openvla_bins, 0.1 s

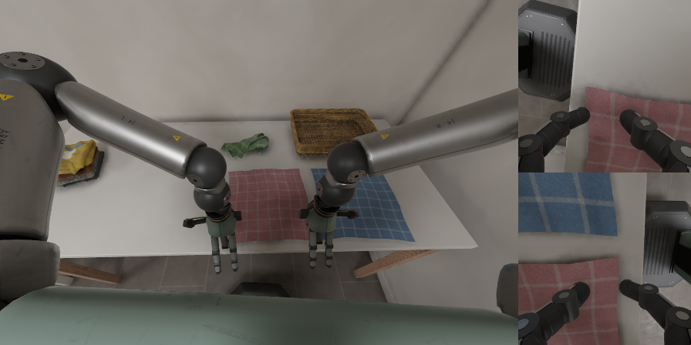R 166 183 575, 0 64 77, 4 77 -64, 27, tips 0 -23 145, 23 102 130, 0 22 147, -23 103 129. L -100 193 569, 0 63 77, -11 -77 63, 28, tips 0 24 145, 23 -103 129, 0 -22 146, -23 -101 131. Base. Camera 612, 0 -61 -79

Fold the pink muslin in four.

128 131 132 128 128 128 56 128 128 128 128 128 128 128 128 128 128 128 128 128 132 130 128 128 128 58 128 128 128 128 128 128 128 128 128 128 128 128 128 128 128
